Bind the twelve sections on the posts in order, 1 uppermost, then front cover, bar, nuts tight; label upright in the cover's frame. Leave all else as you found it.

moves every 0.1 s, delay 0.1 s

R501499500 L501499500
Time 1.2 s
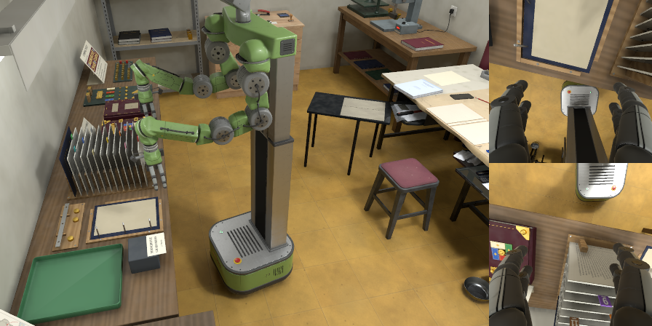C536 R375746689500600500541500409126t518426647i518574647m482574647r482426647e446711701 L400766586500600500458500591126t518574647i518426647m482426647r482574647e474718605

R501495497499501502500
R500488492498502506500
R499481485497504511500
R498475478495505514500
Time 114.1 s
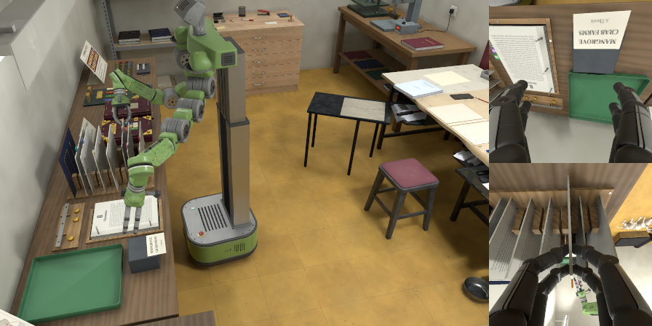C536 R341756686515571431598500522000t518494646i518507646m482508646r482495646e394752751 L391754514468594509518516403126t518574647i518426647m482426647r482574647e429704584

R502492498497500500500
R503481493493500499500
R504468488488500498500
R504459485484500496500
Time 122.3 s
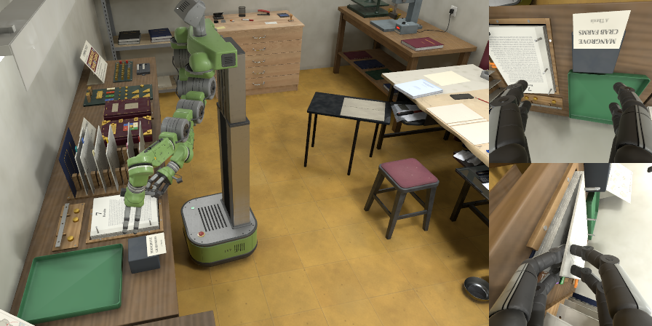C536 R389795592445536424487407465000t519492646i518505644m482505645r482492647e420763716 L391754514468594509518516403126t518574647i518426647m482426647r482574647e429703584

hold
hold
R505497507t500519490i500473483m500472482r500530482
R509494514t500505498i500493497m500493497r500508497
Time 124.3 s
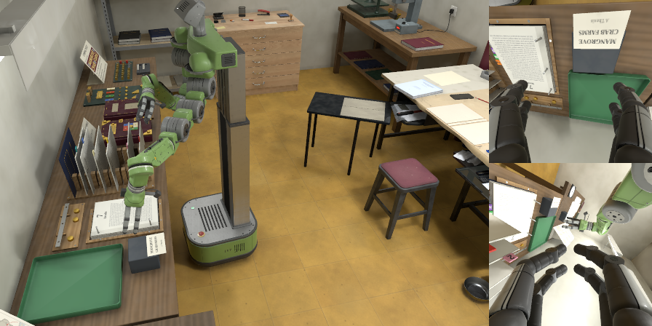C536 R380713634505525403557420483010t519487647i518513646m482513647r482487647e405754739 L391754514468594509518516403126t518574647i518426647m482426647r482574647e429703584

R441473526501498521500
R439478525501500521500
R438481524501501521500
R438482524501501521500
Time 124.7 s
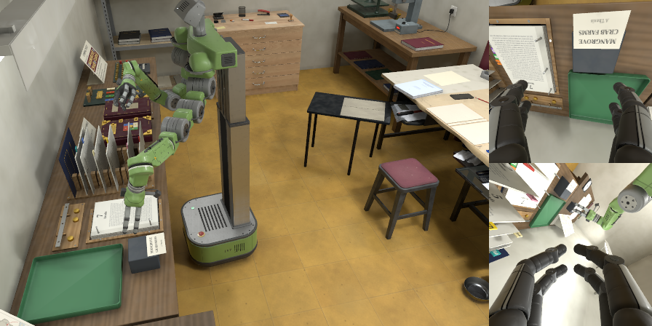C536 R354703644500527404579441483010t519487647i518513646m482513647r482487647e392746737 L391754514468594509518516403126t518574647i518426647m482426647r482574647e429703584

R438482523500501521500
R438482524500501521500
R438484525501501521500
R438487526502500521500
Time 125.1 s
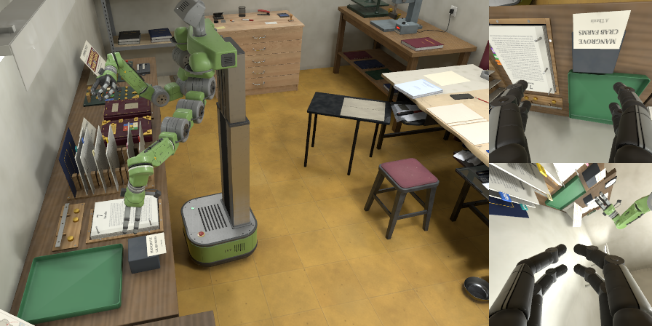C536 R331697653492527404592464483010t519487647i518513646m482513647r482487647e380741737 L391754514468594509518516403126t518574647i518426647m482426647r482574647e429703584

R440498528505497520500
R444512531509494519500
R456530532513490515500
R468545531516487511500
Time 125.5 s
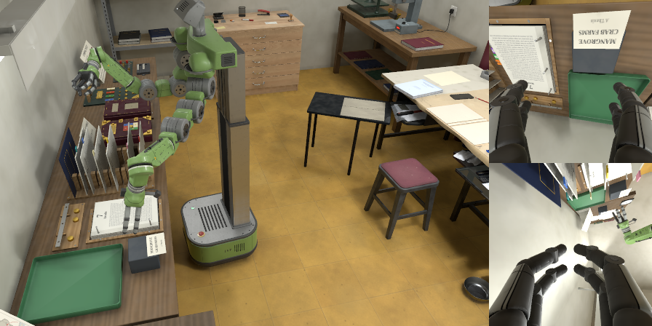C536 R307699664491534406599492488010t519487647i518513646m482513647r482487647e365733740 L391754514468594509518516403126t518574647i518426647m482426647r482574647e430703584

R481555529519485507500
R489559527520485504500
R493562524519486502500
R495562520518488502500e495497498 Le499500500
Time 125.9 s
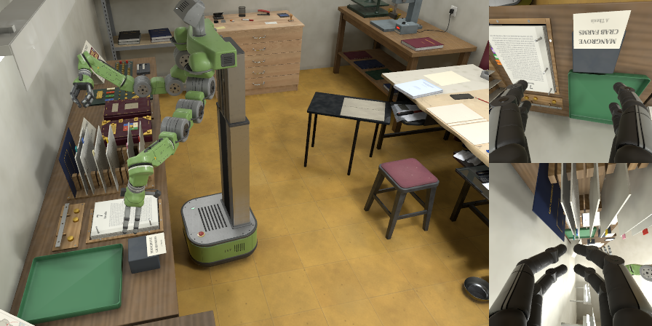C536 R299723676506557418600501509010t519487647i518513646m482513647r482487647e358730744 L391754515468594509518516403126t518574647i518426647m482426647r482574647e430703584

R497559514514491501500
R499553508509494501500
R501543504
R501530501502499501500
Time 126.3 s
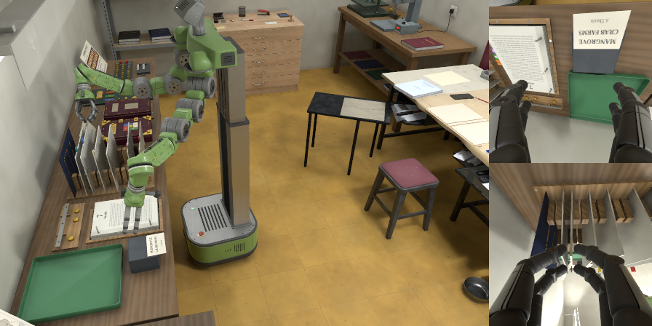C536 R298748681515570430598500521010t519487647i518513646m482513647r482487647e358732744 L391754514468594509518516403126t518574647i518426647m482426647r482574647e430703584

R501516500
hold
hold
R501499502
hold
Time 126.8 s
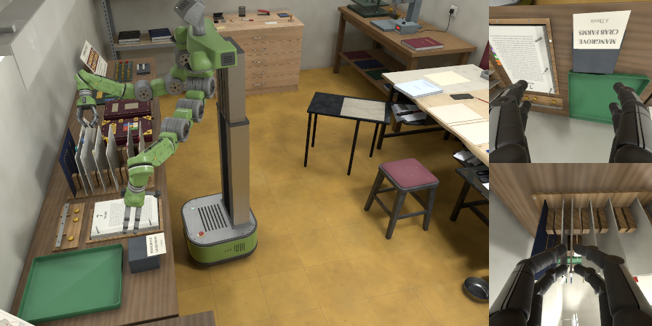C536 R298754681515571431598500522010t519487647i518513646m482513647r482487647e359736743 L391754514468594509518516403126t518574647i518426647m482426647r482574647e430703584

hold
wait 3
R503500493
R505500486
R506500483
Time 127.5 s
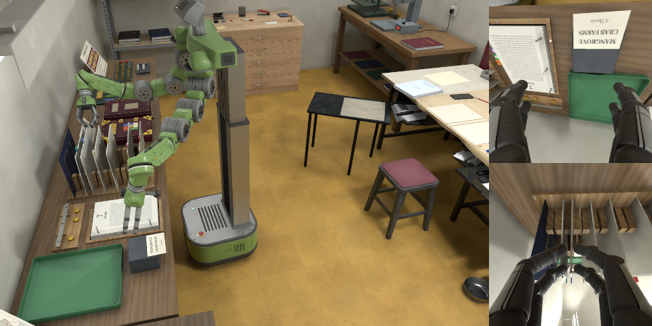C536 R298754679515571431598500522010t519487647i518513646m482513647r482487647e359736742 L391754515468594509518516403126t518574647i518426647m482426647r482574647e430703584

R506500485
R504500492
hold
hold
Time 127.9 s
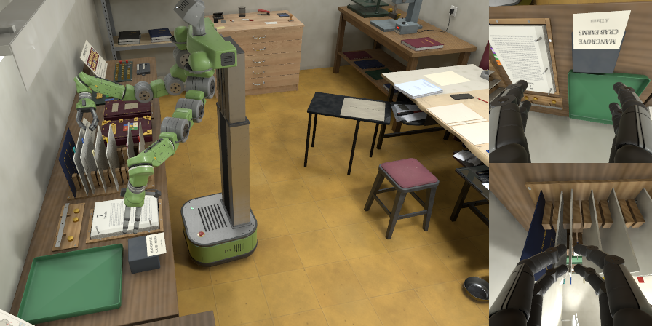C536 R300754674515571431598500521010t519487647i518513646m482513647r482487646e360736740 L391754514468594509518516403126t518574647i518426647m482426647r482574647e430703584

Rt500503500i500498500m500497500r500502500
Rt500505500i500496500m500495500r500505500
Rt500505500i500496500m500495500
Rt500505500i500496500m500494500r500505500
Rt500505500i500495500m500498500r500502500
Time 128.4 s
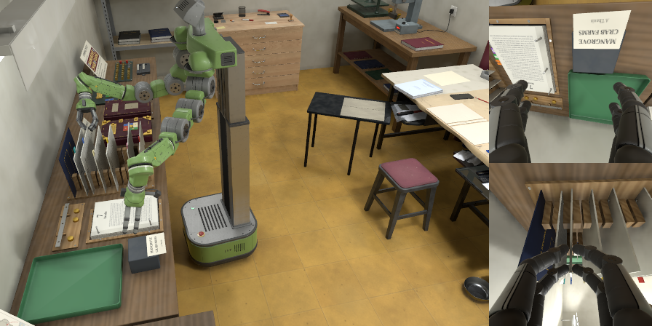C536 R300754674515571431598500521003t519491647i518510646m482509647r482490647e360736740 L391754514468594509518516403126t518574647i518426647m482426647r482574647e430703584

Rm500499499r500500499
R500500502t500503498i500496498m500494497r500506497
R499499509t500505497i500493496m500489496r500510496
R498499517t500503498i500496498m500493498r500507498
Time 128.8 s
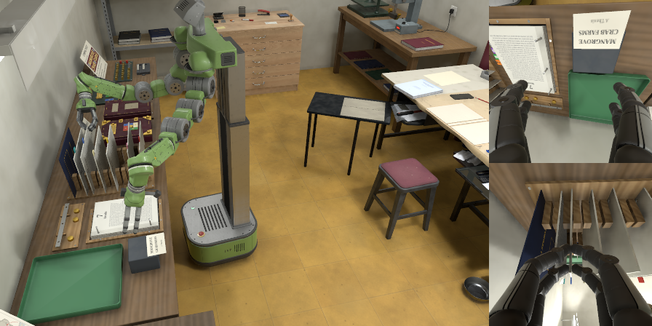C536 R300754674515571431598500521000t519495647i518508647m482508647r482491647e360736740 L391754514468594509518516403126t518574647i518426647m482426647r482574647e430703584

R497499521
R496499522
R496499520i500496498m500493497
R497498517
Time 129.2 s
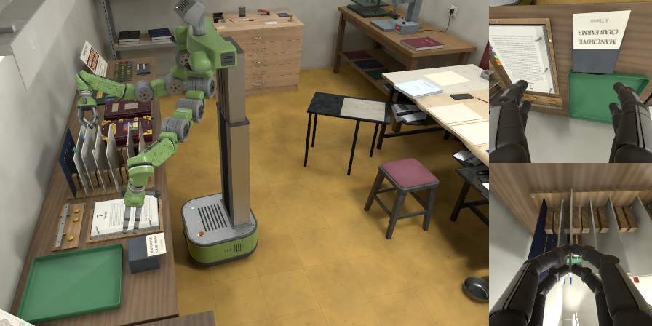C536 R298754681515571431598500521000t519495646i518508646m482507647r482491647e359736743 L391754514468594509518516403126t518574647i518426647m482426647r482574647e430703584

R499498510
hold
hold
hold
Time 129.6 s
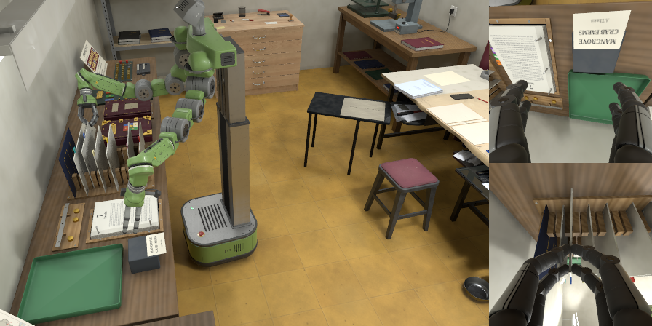C536 R297754685515571431598500521000t519495646i518508646m482507647r482491647e359736745 L391754514468594509518516403126t518574647i518426647m482426647r482574647e430703584

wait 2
Rt500500499i500499499m500497498r500504498
Rt500494500i500504500m500502499r500499499
Rt500491500i500506500m500506499r500495499
Ri500506501m500506500r500495500
Rm500505500
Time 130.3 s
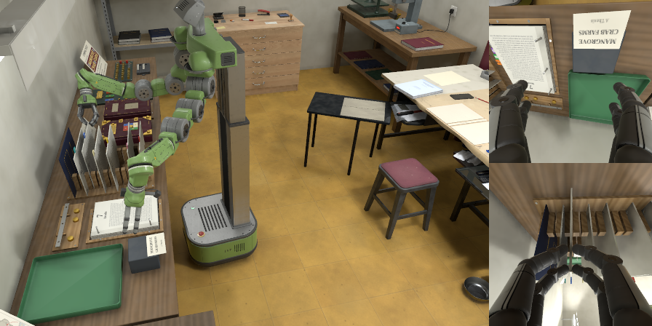C536 R297754685515571431598500521007t519488646i518512646m482511646r482489646e359736745 L391754514468594509518516403126t518574647i518426647m482426647r482574647e430703584

R501500500t500499500
R502502493500501499500m500501500
R504504485
R505504482
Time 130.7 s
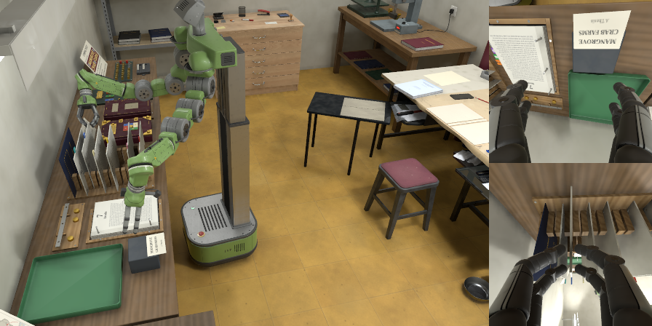C536 R298755682515571431598499521012t519486646i518514647m482514646r482486647e359736744 L391754515468594509518516403126t518574647i518426647m482426647r482574647e430703584

R505503483
R503501491
hold
hold
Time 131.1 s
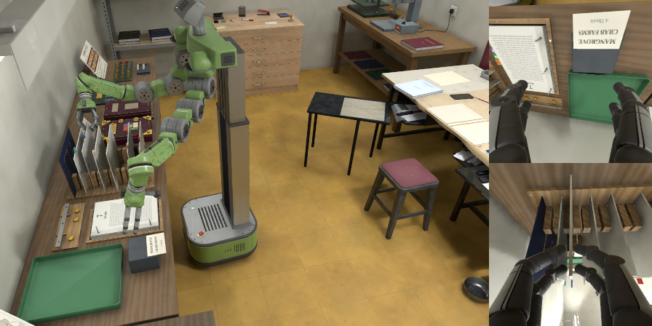C536 R299756677515571431598499521012t519486646i518514647m482514646r482486647e359737742 L391754514468594509518516403126t518574647i518426647m482426647r482574647e430703584

hold
Rt500502500i500497500m500497500r500503500
Rt500504500i500495500m500495500r500505500
Rt500504500i500495500r500505500
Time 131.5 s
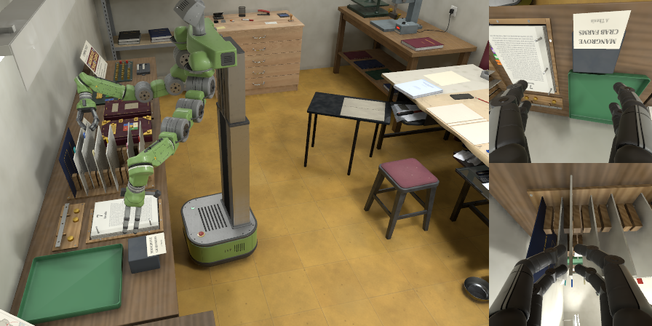C536 R299756677515571431598499521008t519488646i518512647m482512647r482488647e360737742 L391754514468594509518516403126t518574647i518426647m482426647r482574647e430703584

Rt500504500i500495500m500495500r500505500
Rt500504500i500499500m500495500r500505500
Rt500504500m500499500r500505500
Rt500505500r500500499
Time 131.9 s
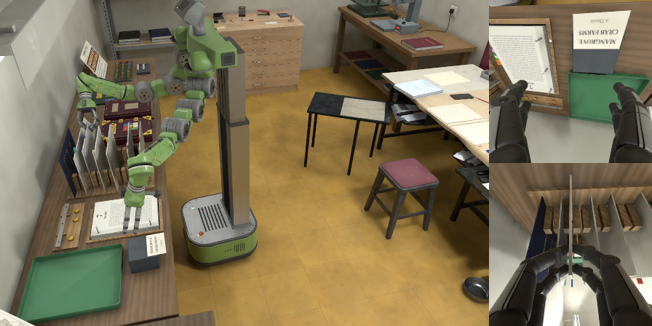C536 R299756677515571431598499521002t519492647i518510647m482509647r482492647e360737742 L391754514468594509518516403126t518574647i518426647m482426647r482574647e430703584

R502500501t500510495i500481491m500482491r500517491
R503498501t500520487i500465478m500465478r500532479
R504488497496500499500t500528480i500456466m500456466r500541468
R504476493491500498500i500458469m500458468
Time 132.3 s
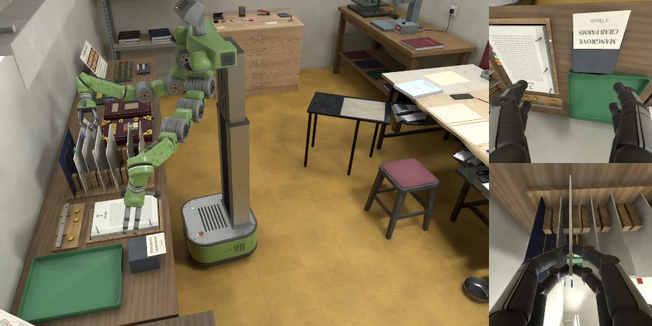C536 R300755677515570431598499521000t519494646i518508646m482507646r482494646e360737742 L391754514468594509518516403126t518574647i518426647m482426647r482574647e430703584

R504465488486500497500i500459470
R504456485483500497500t500527482
R505451482481500496500r500540469
R506450481480500495500
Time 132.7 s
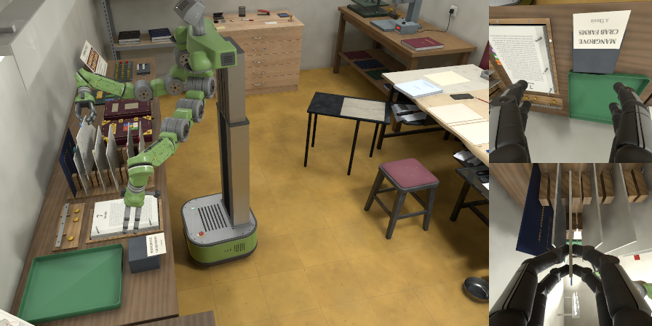C536 R301740670517555419598500521000t519494645i518507646m482507646r482494646e359735742 L391754514468594509518516403126t518574647i518426647m482426647r482574647e430703584

R506450481479500495500
R506449481479500496500
R506450481479500496500
R506450481479500496500
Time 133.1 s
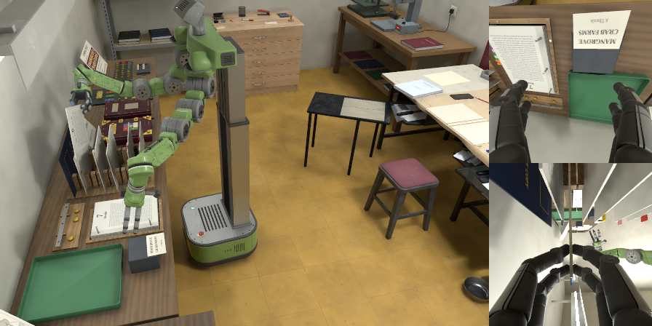C536 R303716660521526406598499521000t519494645i518507646m482507646r482494646e357732740 L391754514468594509518516403126t518574647i518426647m482426647r482574647e430703584

R506450481479500495500
R506450481480500495500
R506450480480500495500
R507451480480501495500
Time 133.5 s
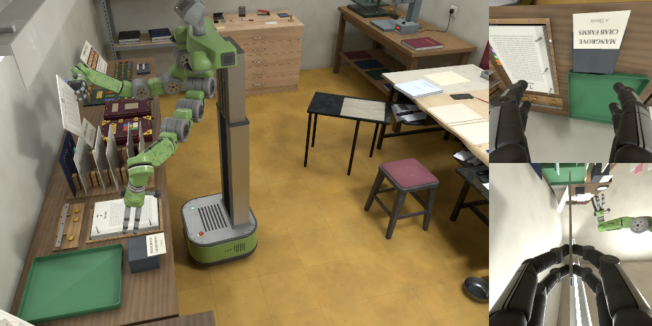C536 R305697652522502402598499522000t519495645i518507646m482507646r482494646e357731738 L391754514468594509518516403126t518574647i518426647m482426647r482574647e430703584

R512454478480502493500
R518459476482503491500
R528471475487504487500
R536485475492505484500
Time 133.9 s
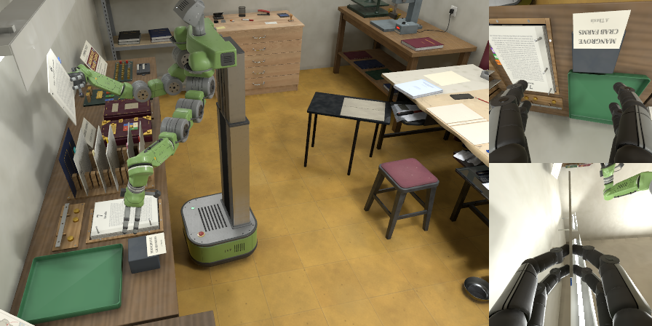C536 R310679642518476405598494520000t519494645i518507646m482507646r482494646e359731732 L391754514468594509518516403126t518574647i518426647m482426647r482574647e430703584

R541497477497506482500
R542504479500506481500
R542509481501506481500
R541510481502506481500
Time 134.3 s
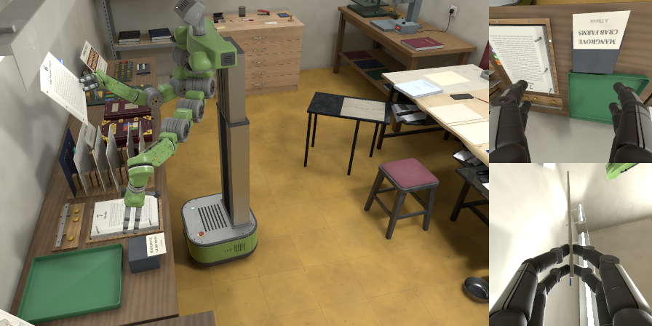C536 R328679630500471404593465511000t519495645i518508646m482507646r482494646e378742729 L391754514468594509518516403126t518574647i518426647m482426647r482574647e430703584

R541510480502506482500
R541509480502505482500
R542510480502505482500
R542510480503505482500t500525484i500457468m500457466
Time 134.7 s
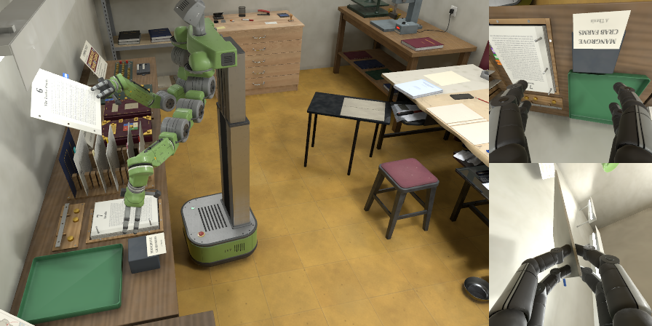C536 R342683622487476404583444503000t519496644i518509647m482508647r482495645e390745729 L391754514468594509518516403126t518574647i518426647m482426647r482574647e429703584

R542510480503505482500
R541511480502506482500
R541514480502506482500
R541518480502506482500
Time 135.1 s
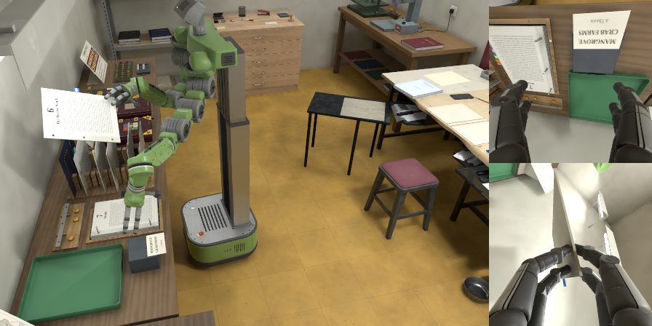C536 R362689611473487405562422493000t519496644i518509647m482508647r482495645e405742729 L391754514468594509518516403126t518574647i518426647m482426647r482574647e429703584

R540524480501506482500
R538529480500506482500i500457467m500457465r500539471
R535536481498505484500
R531541483497505486500
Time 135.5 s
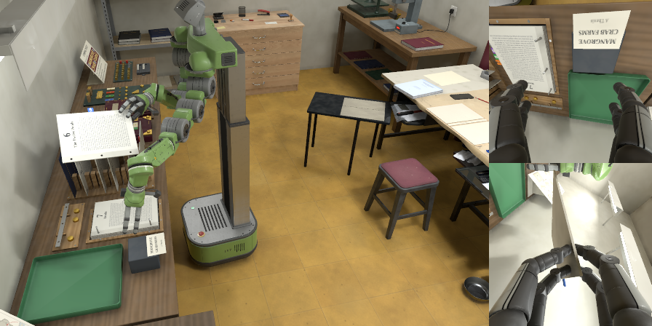C536 R375700603464496407542410487000t519496644i518509647m482508647r482495645e411742727 L391754514468594509518516403126t518574647i518426647m482426647r482574647e429703584

R527547486496504488500
R522549488495504491500
R517553491494504493500
R512553493494503495500
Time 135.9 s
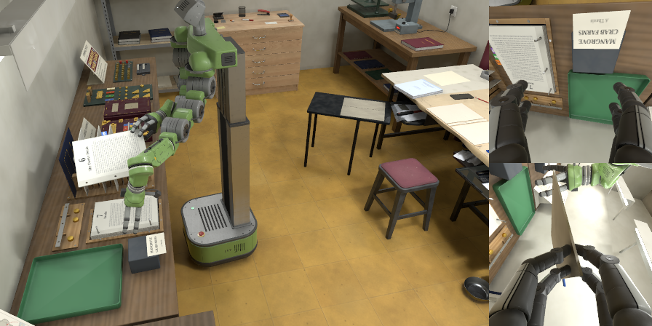C536 R386720597457498410526404490000t519496644i518509647m482508647r482495645e416749726 L391754514468594509518516403126t518574647i518426647m482426647r482574647e429703584

R508554495493503497500
R506556496493503498500
R503556497492503499500
R501556498492503500500t499524485
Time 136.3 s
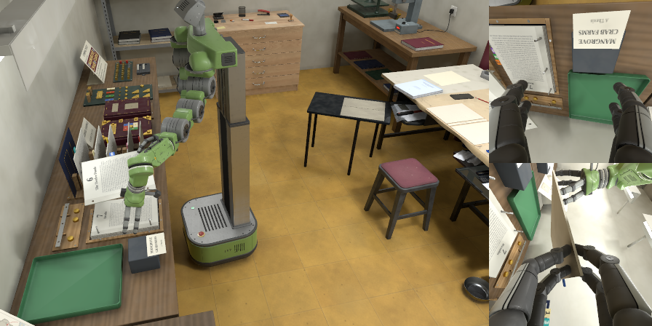C536 R389744594453493412520402497000t519496644i518509647m482508647r482495645e418760726 L391754514468594509518516403126t518574647i518426647m482426647r482574647e429703584

R500556498492502501500
R500556499492502501500
R501552499493502501500
R501545500494502500500
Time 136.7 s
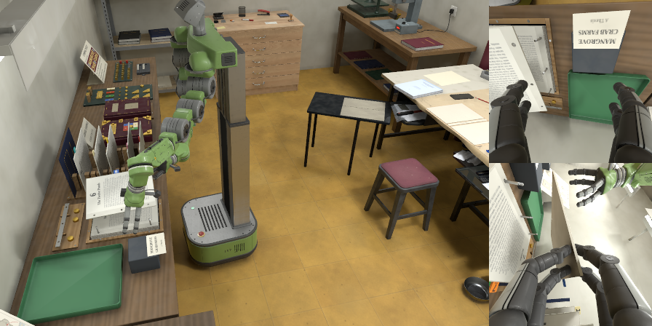C536 R388767592450483415521402507000t518496644i518509647m482508647r482495645e419768723 L391754514468594509518516403126t518574647i518426647m482426647r482574647e429703584

R501535500495501500500
R501524501496501500500e501497483
R501511501497501501500t500524485i500457466r500538472
R501503502
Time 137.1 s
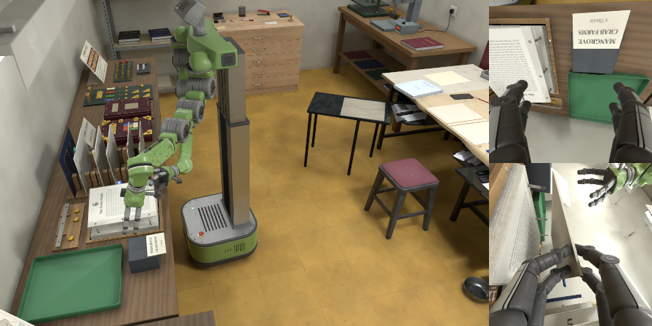C536 R388781592448479417521403512000t518496644i518508647m482508647r482495645e419767717 L391755514468594509518516403126t518574647i518426647m482426647r482574647e429704584

hold
Rm500456463
hold
hold
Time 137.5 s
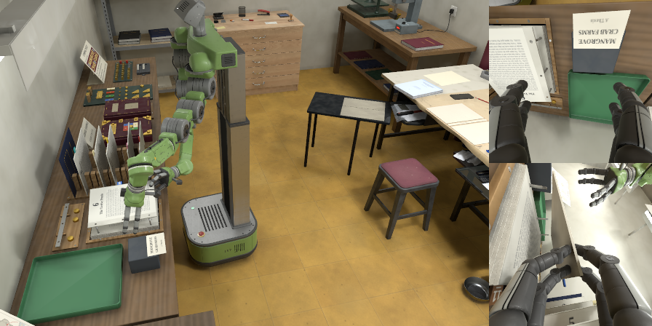C536 R389781592448478417521403512000t518496644i518508647m482508647r482495645e419767716 L391754514468594509518516403126t518574647i518426647m482426647r482574647e429704584

R500497501
hold
hold
hold
R502503501
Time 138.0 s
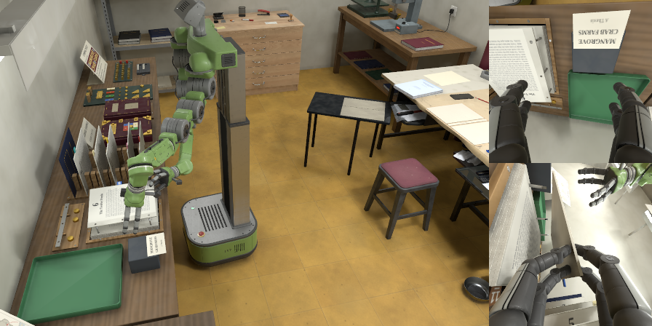C536 R388781592448478417521403512000t518496644i518508647m482508647r482495645e419767716 L391754514468594509518516403126t518574647i518426647m482426647r482574647e429704584

R503508501500501501500
R502510501
R501509502t500523486i500456465r500538473
R501508502500500501500
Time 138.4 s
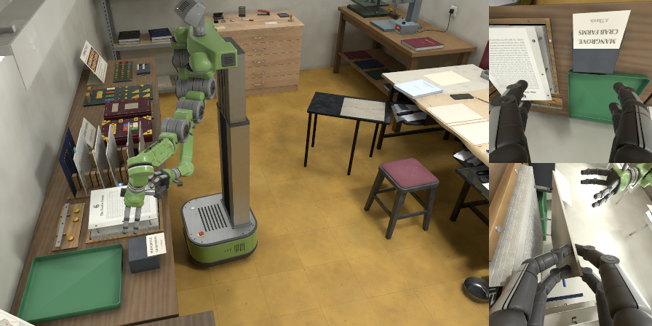C536 R389785591447479418522403511000t518496644i518508647m482508647r482495645e420766713 L391754514468594509518516403126t518574647i518426647m482426647r482574647e429704584

R501508502501501500500
R500505502503501499500
R500502502506501497500
R500497501509501496500
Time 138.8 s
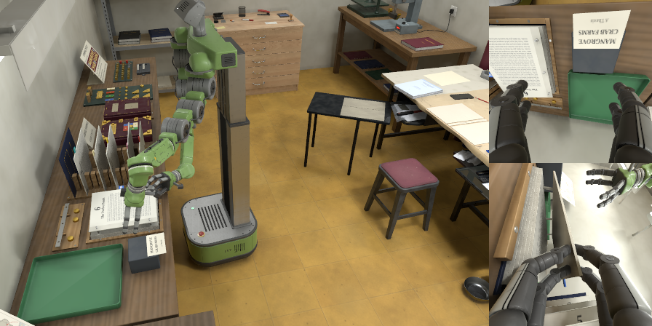C536 R389788592446481418521403509000t519495644i518508647m482508647r482494645e420765712 L391754514468594509518516403126t518574647i518426647m482426647r482574647e429704584

R501495501512502494500
R501496502514503493500
R501498502515503492500
R501502501515502491500
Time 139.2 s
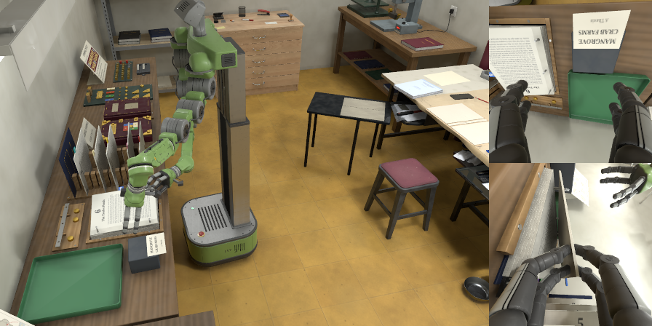C536 R389788591443503418511401489000t519495645i518508646m482507646r482494646e421767718 L391754514468594509518516403126t518574647i518426647m482426647r482574647e429704584

R501505501514503490500
R501507502512503490500i500458467
R501508502510502490500
R501508502508502491500t500526483i500460468m500458465r500540471
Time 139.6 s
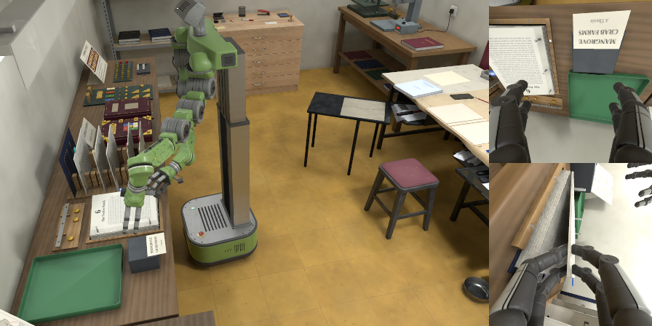C536 R389791591443523421498404473000t519493646i518506645m482506646r482493646e421765717 L391754514468594509518516403126t518574647i518426647m482426647r482574647e429704584

R501506502506502493500
Rt500527483i500461470m500460467r500541470
R500501501502501498500
hold
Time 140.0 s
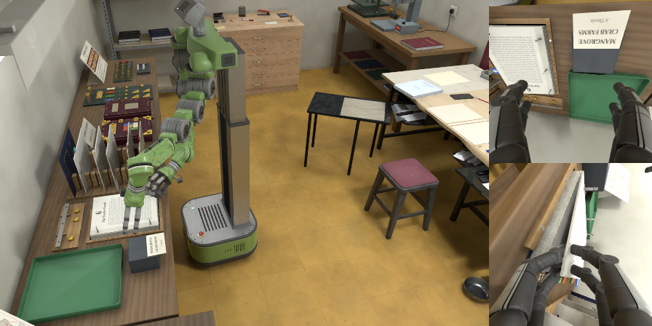C536 R389794592444535425488407466000t519492646i518506645m482505645r482492647e420763716 L391754514468594509518516403126t518574647i518426647m482426647r482574647e429704584

hold
R504498507500500500500t500522488i500469480m500468478r500534479
R509494514t500508497i500488495m500488494r500513495
R514488522500497501500t500499500i500501500m500500499r500499500
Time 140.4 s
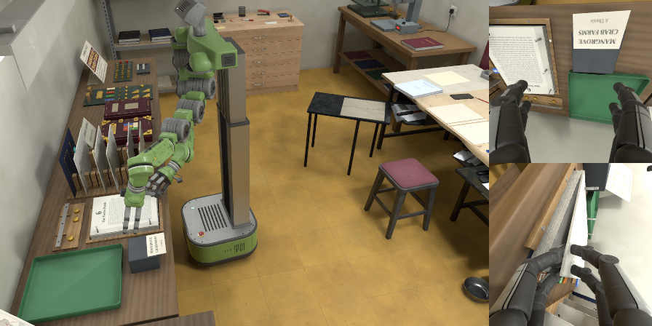C536 R389794592444536425487407465000t519492646i518506645m482506645r482492647e420763716 L391754514468594509518516403126t518574647i518426647m482426647r482574647e429704584

R520477532500494503500t500499499m500501499
R518459535498488504500t500499499i500502500m500501500r500499499
R511444529497484505500t500497499i500503500m500504500r500497499
R506438524497481506500t500496500i500506500m500506501r500495499
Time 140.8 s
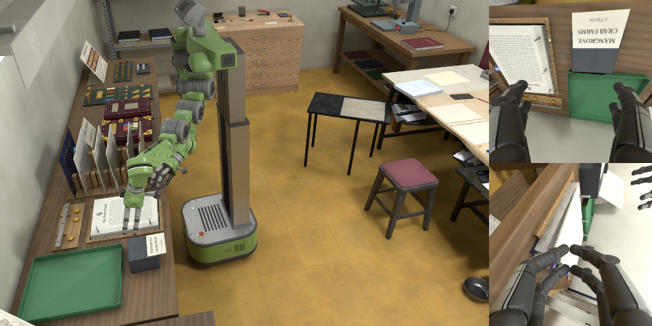C536 R395785602450534420493407465000t519490646i518507645m482506645r482491647e421767729 L391754514468594509518516403126t518574647i518426647m482426647r482574647e429704584

R504436522497480507500i500505500m500506501
R503435523497480507500i500504501
R503434525496480508500
R501433527497480509500
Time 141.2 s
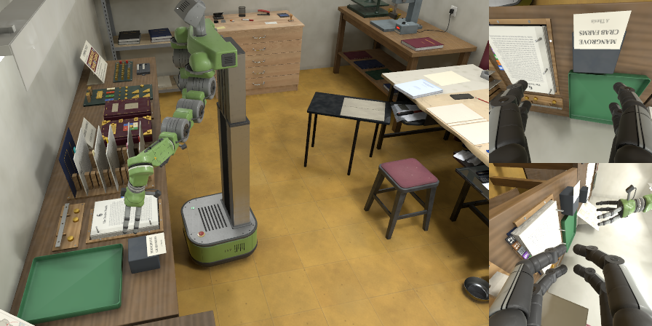C536 R398756613475527407513406469010t519487646i518513646m482513646r482486646e417765745 L391755514468594509518516403126t518574647i518426647m482426647r482574647e429703584

R496434529498481511500
R488437531498482513500i500501500
R479441532499484515500
R470445533500486518500
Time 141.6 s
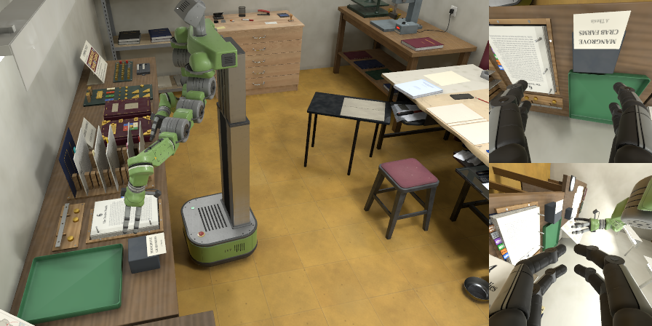C536 R397733623494523403532408477011t519487646i518513646m482513646r482486646e415761747 L391754515468594509518516403126t518574647i518426647m482426647r482574647e429703584

R462449533501489521500
R455457534501492523500
R450464534501495523500
R446470533502498524500
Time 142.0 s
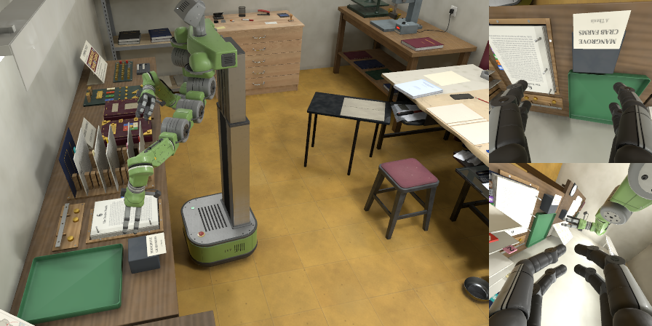C536 R380711638504524403563424484011t519487646i518514646m482513646r482486646e405752741 L391754514468594509518516403126t518574647i518426647m482426647r482574647e429704584

R443474532502500525500
R442477532501501525500
R442478532501501525500
R442480532502500525500
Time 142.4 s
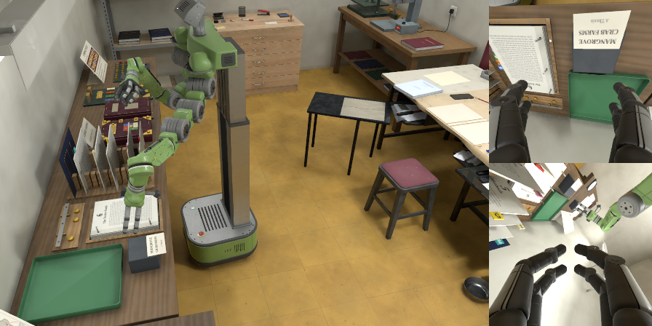C536 R359702649497526403583447483011t519487646i518514646m482513646r482486646e396747740 L391754515468594509518516403126t518574647i518426647m482426647r482574647e429704584

R442484533503499525500
R445497536506497523500
R452511539509493521500
R464529539513489517500
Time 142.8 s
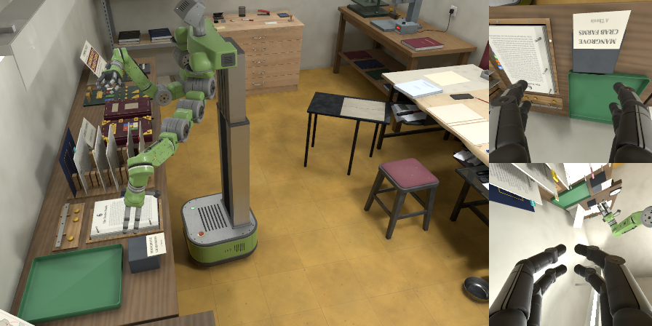C536 R333697665490530405598484485011t519487646i518514646m482513646r482486646e379740744 L391754514468594509518516403126t518574647i518426647m482426647r482574647e429704584

R477543536517487512500
R489554532519486507500
R497559528520485504500
R501563524520486502500
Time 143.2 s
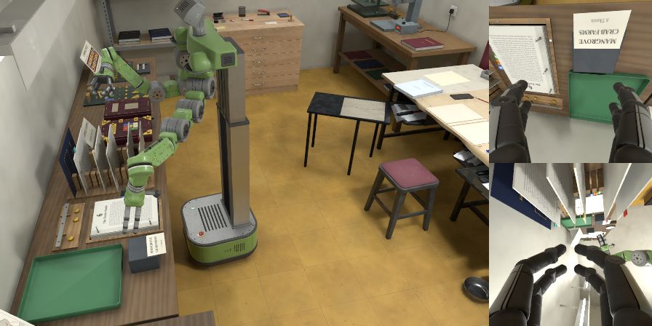C536 R324713678500548412600500500011t519487646i518514646m482513646r482486646e376739747 L391754515468594509518516403126t518574647i518426647m482426647r482574647e430703584

R502562521518488502500
R502559515513491501500
R502553509509494501500
R501542504505497500500
